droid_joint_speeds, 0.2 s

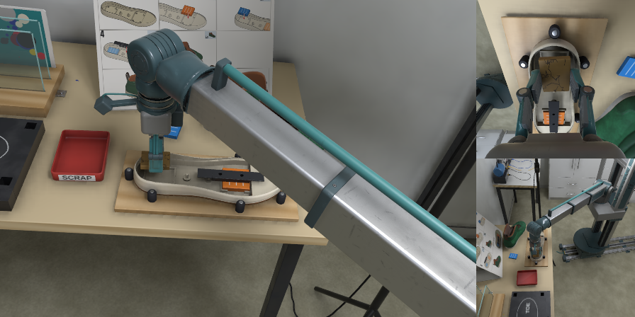R joints -38 97 218 225 0 -97 -45, 759 550 876, 0 0 -100, 99 -12 0, 41. Torso joints 502. Camera 117 595 1509, 68 -22 -69, -20 -97 12

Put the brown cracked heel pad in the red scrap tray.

[-0.07, -0.02, 0.060, 0.060, 0.00, 0.03, -0.59, 0.68, 0.000]
